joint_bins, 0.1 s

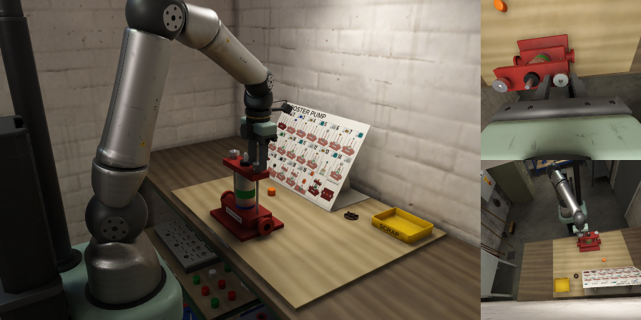R joints 19 12 39 113 -8 59 25, 447 114 223, -1 0 -100, -2 -100 0, 40. Torso joints 486. Base. Camera -92 -689 597, 48 80 -35, 85 -52 -1

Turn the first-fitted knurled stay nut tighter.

128 129 128 128 128 128 128 0 128 128 128 128
